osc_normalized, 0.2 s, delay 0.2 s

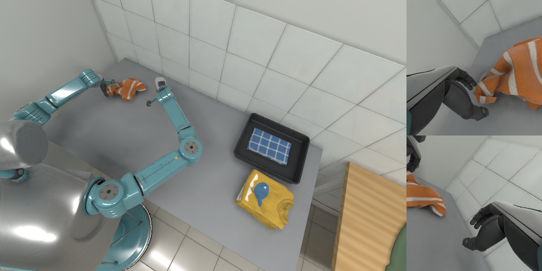R 727 -228 897, 39 16 -91, 84 34 42, 36, tips 15 21 125, 21 73 125, 5 72 125. L 719 105 829, 0 0 -100, -85 -53 0, 59, tips 15 -10 124, 21 -84 125, 4 -84 125. Base. Camera 42 -490 1692, 48 -1 -88, 12 -99 7

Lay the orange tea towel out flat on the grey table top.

[0.000, 0.000, 0.000, 0.000, 0.000, 0.000, 0.25, 0.000, 0.000, 0.000, 0.000, 0.000, 0.000, 0.000, 0.000, 0.000, 0.007, -0.003, -0.007, 0.000, 0.000, 0.000, 0.12, 0.001, -0.013, 0.000, 0.000, 0.024, 0.000, 0.000, 0.025, 0.000, 0.000, 0.000, 0.000]
